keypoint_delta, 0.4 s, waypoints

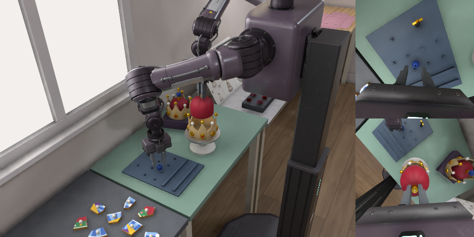R 67 684 1254, 0 100 0, -44 0 90, 17. L -127 912 1099, 0 100 0, 91 0 42, 34. Base. Camera 966, -3 54 84, 100 5 0

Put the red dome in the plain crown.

R500544500498500504502500496 L500500500 B500500500
